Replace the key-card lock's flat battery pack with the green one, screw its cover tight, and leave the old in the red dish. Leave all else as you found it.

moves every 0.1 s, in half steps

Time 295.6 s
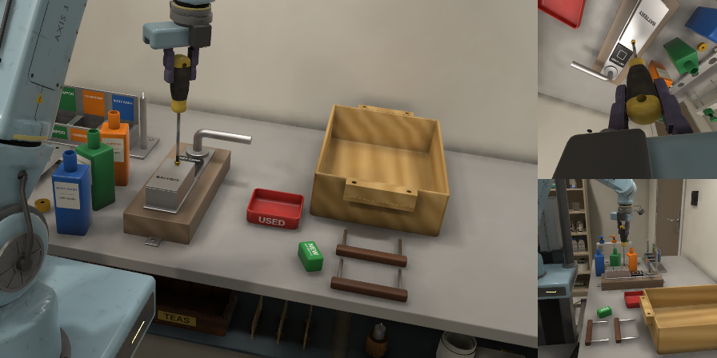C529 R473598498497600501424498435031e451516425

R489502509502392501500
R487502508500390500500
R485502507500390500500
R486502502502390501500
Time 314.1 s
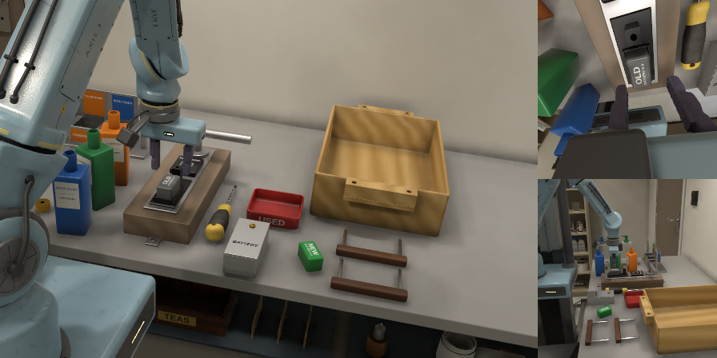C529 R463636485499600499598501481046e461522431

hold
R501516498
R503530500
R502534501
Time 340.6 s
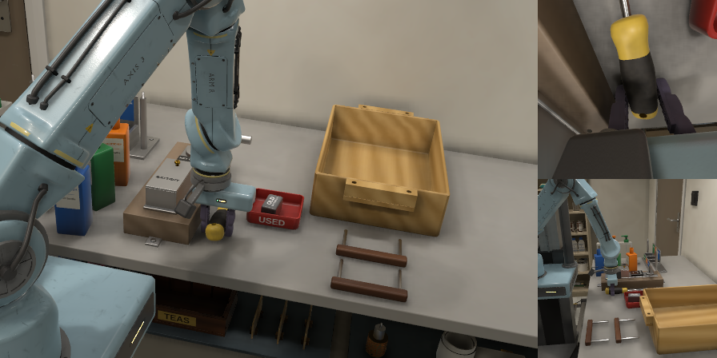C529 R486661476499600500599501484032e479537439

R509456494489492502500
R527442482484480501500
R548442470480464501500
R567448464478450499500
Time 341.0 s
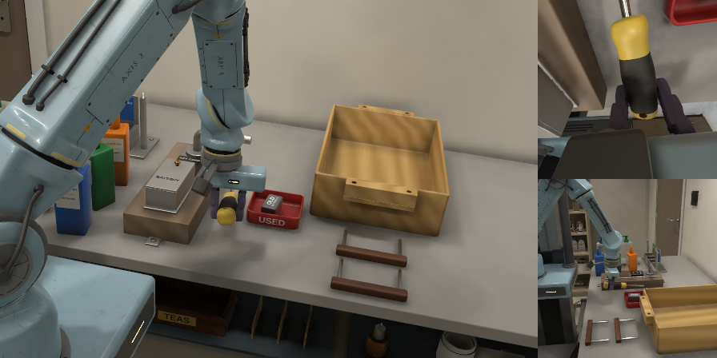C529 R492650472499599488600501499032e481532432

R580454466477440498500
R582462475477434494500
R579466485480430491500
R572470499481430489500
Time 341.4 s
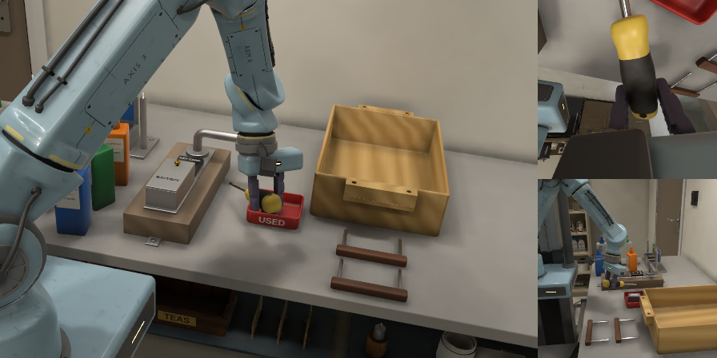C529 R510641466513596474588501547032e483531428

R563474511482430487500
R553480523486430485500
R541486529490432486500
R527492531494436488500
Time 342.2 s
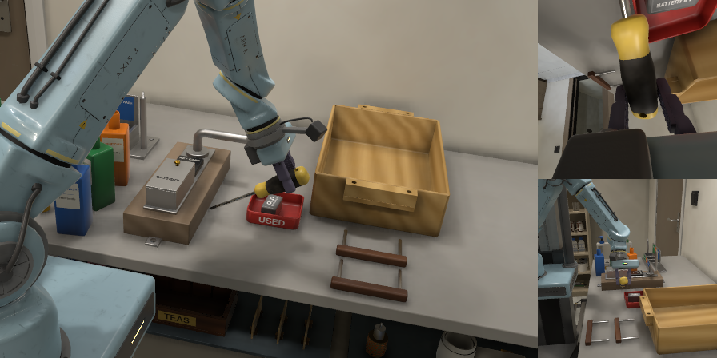C529 R521637477548587489521501598033e478530431

R470472508504496512500
R464462506504500518500
R455460508504500522500
R453460508504500522500
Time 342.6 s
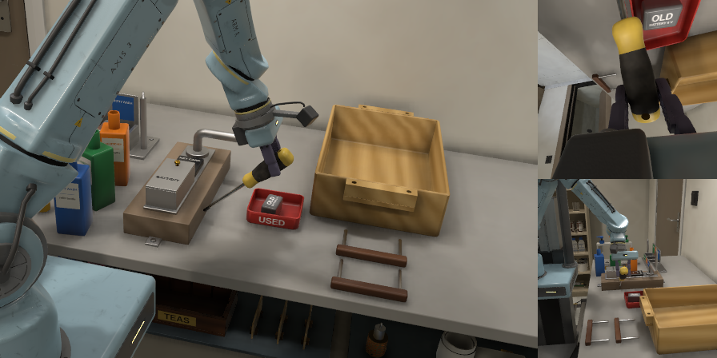C529 R513630478537592492519501598032e476526425

R451464510504500522500
R447468512505502523500
R445472512505502523500
R442476513504500522500
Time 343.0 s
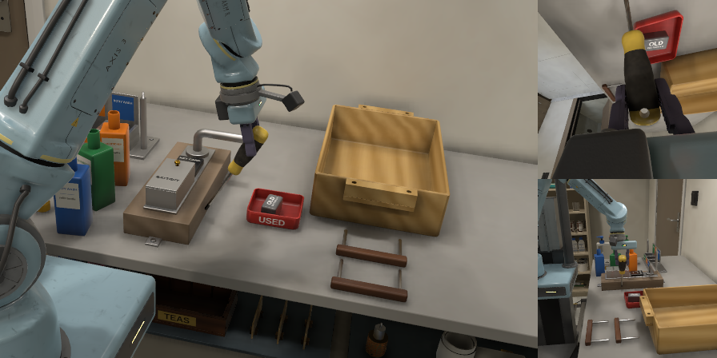C529 R502622481521598495519501598032e475522420

R440480512504500522500
R437484512505500523500
R441490510504500522500
R449494510503500520500
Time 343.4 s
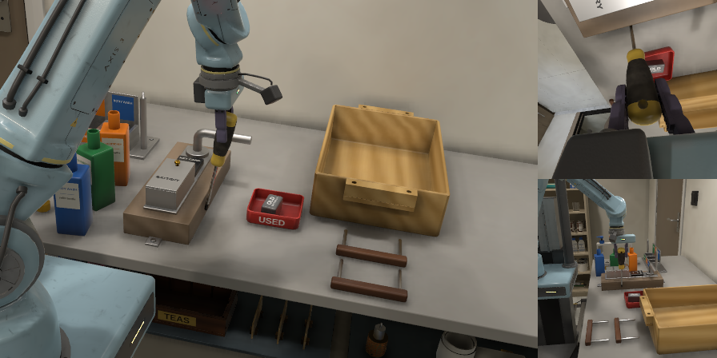C529 R489619483506600498519501598032e475521417

R461498509501500516490
R480500503501500508500
hold
hold
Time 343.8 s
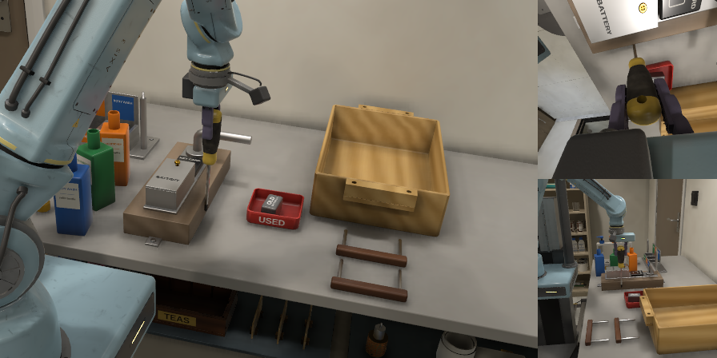C529 R484618484501600499519501598031e475521417

hold
hold
R497484500500500500500
R497466500500498497500
R500436500500490497500
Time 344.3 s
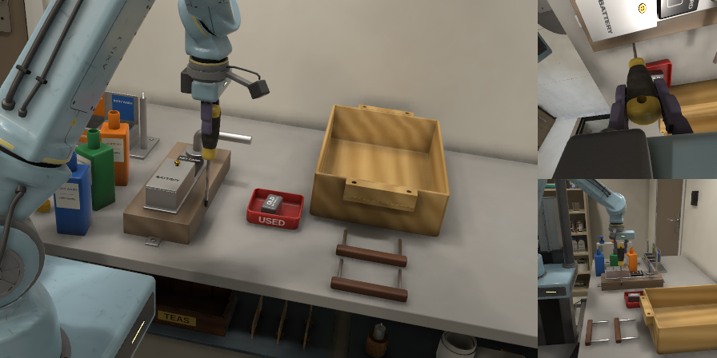C529 R483615484502600499518501598031e473520416

R502410501500484500500
R486396510500476500500
R463400521500472500500
R444438531500472500500
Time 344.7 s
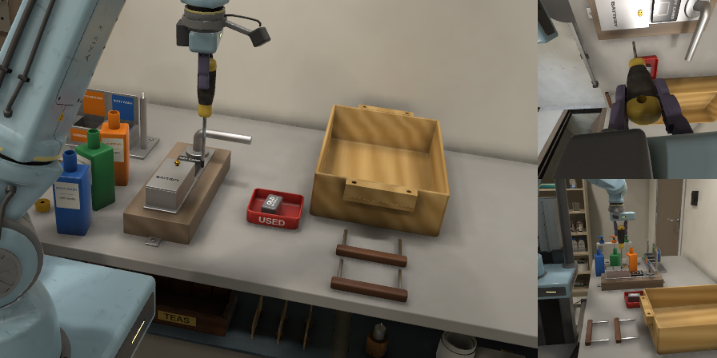C529 R480594487502600500501500600031e466515411

R436482535500476500500
R454514526500484500500
R478524514500490500500
R493516503
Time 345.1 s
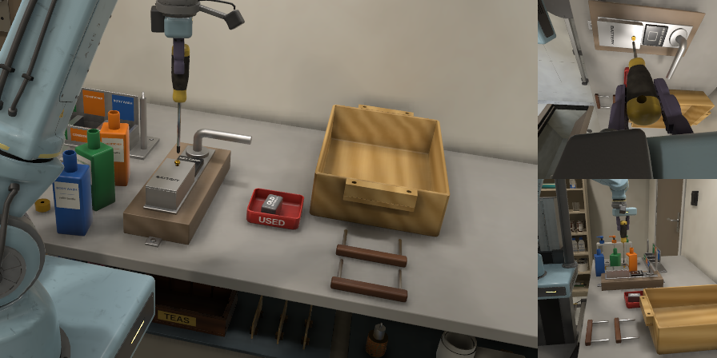C529 R470594492502600500488501599031e465516415

hold
R500500500501500498500
hold
hold
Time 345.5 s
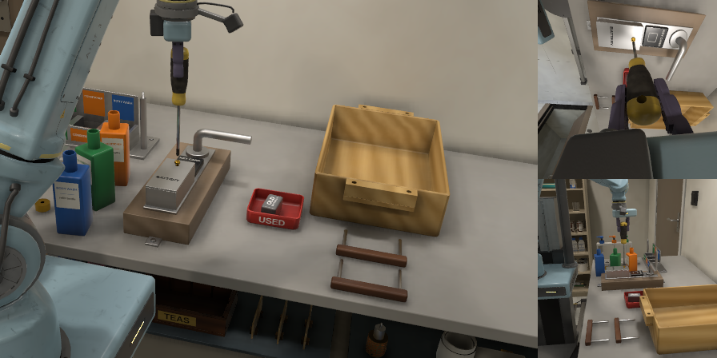C529 R470594492503600500487500599031e465516415

hold
R499506502
R499514502
R500520500
R498520499500508500500
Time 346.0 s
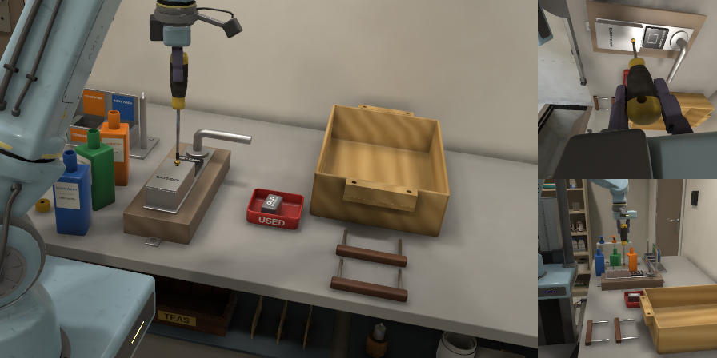C529 R470597492503600500487500599031e466516416

R494514501500544500500
R489510505500582500500
R487510508500600500500
R489508509500606500500
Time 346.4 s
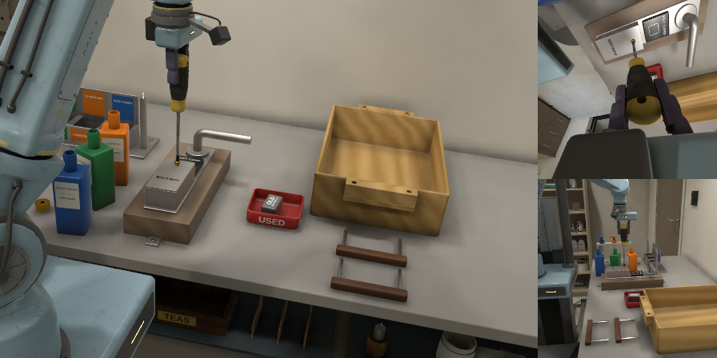C529 R468598493503600498538501593031e462516418

R490508510500608500500
R492508514500610500500
R495508514500610500500
R498508516500608500500
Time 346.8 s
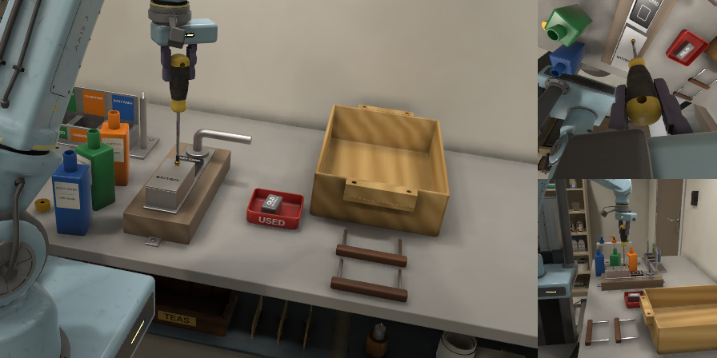C529 R466598495501600496593501536031e458516422

R501508516500608500500
R504508515500608500500
R508508513500608500500
R511508513500608500500
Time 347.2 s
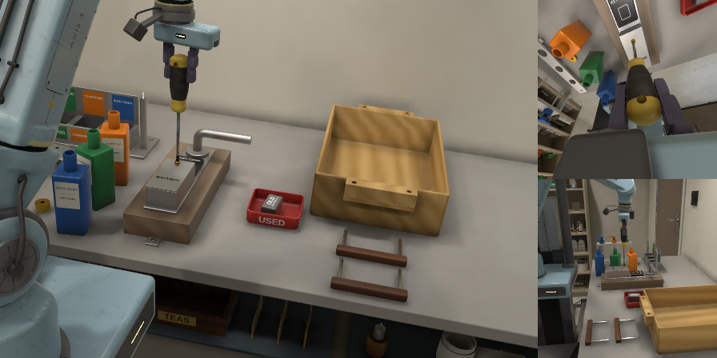C529 R467598498498600496590500457031e456517425

R512508511500608500500
R514508508498610499500
R514508505498608499500
R516506502500608500500
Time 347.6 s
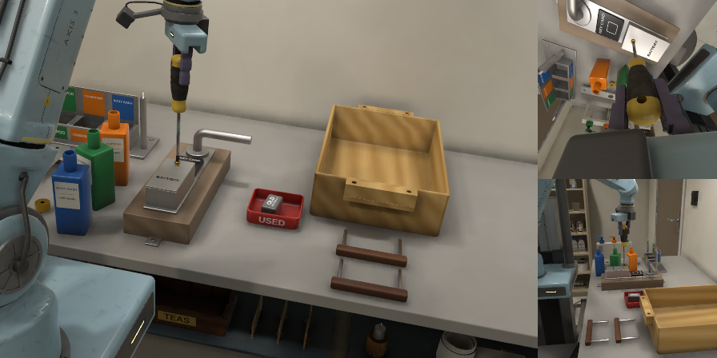C529 R469598500496600498530499405031e453517427

R516506499500608500500
R515506496498608499500
R512506494498608499500
R511506491500608500500
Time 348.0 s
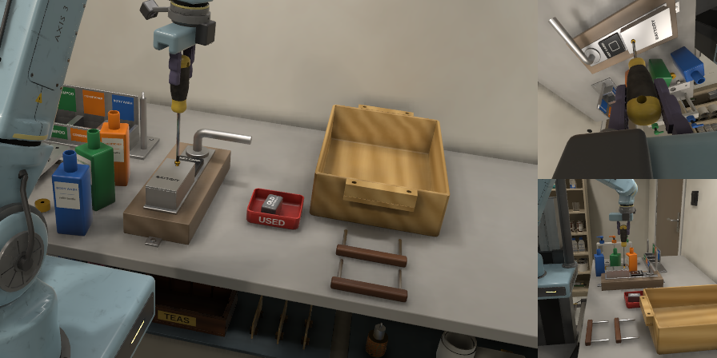C529 R472598499496600501452499412031e449516427

R509506487499610502500
R506506487497604500500
R503506492498568499500
R500506497500526500500
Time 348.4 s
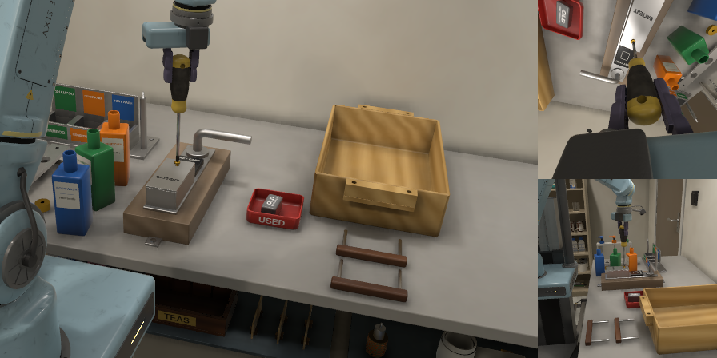C529 R474598497498600503407499463031e446515426

hold
hold
R500494500
R499484502500492500500
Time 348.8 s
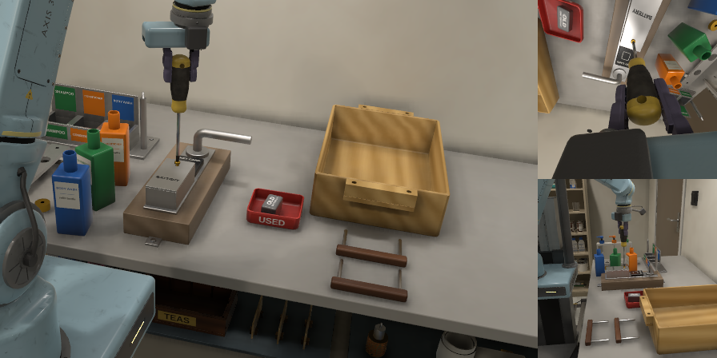C529 R474598497498600503406499465031e445515425

R497484505500456500500
R496492509500416500500
R494498513500398500500
R492500511500396500500
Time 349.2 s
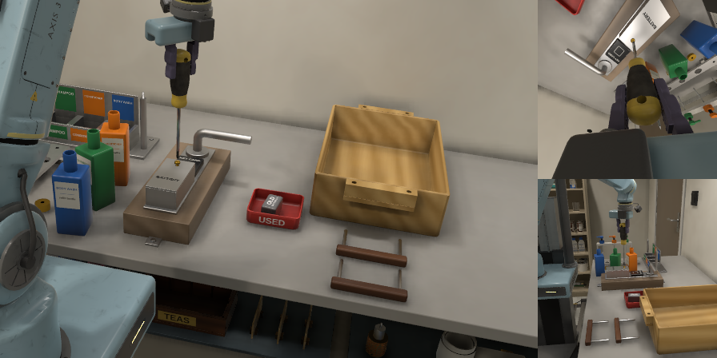C529 R473596499496600501436499423031e448515426

R489500509500394500500
R488500506502390501500
R486500502502390501500
R486500500500390500500
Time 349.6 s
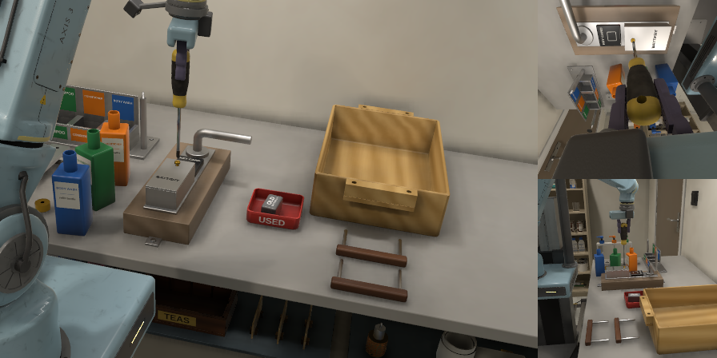C529 R470596500495600499513499401031e452516426

R484500498500390500500
R485500494500390500500
R487500491500390500500
R491500489502390501500
